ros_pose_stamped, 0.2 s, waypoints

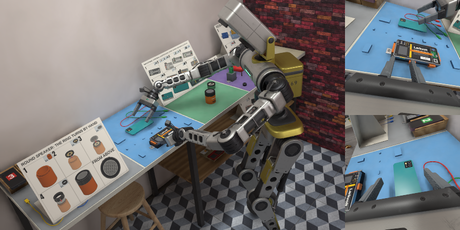R 662 -286 64, 66 48 -58, 58 -81 -1, 110. L 547 -34 54, 49 -68 -55, -81 -58 0, 40. Base. Camera 577 1449 1125, -5 -85 -53, -98 14 -13
right_pose: {position: {x: 0.6616, y: -0.2857, z: 0.0641}, orientation: {x: -0.846, y: -0.271, z: -0.437, w: 0.144}}
right_gripper: {position: 0.1100}
left_pose: {position: {x: 0.5469, y: -0.0338, z: 0.0537}, orientation: {x: 0.782, y: -0.403, z: 0.424, w: 0.217}}
left_gripper: {position: 0.0403}
base: {forward: 0.0000, left: 0.0000, turn_left: 0.000}

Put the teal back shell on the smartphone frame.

right_pose: {position: {x: 0.6648, y: -0.2840, z: 0.0513}, orientation: {x: -0.846, y: -0.270, z: -0.437, w: 0.143}}
left_pose: {position: {x: 0.5390, y: -0.0238, z: 0.0648}, orientation: {x: 0.781, y: -0.403, z: 0.424, w: 0.217}}
left_gripper: {position: 0.0645}
base: {forward: 0.0000, left: 0.0001, turn_left: 0.000}
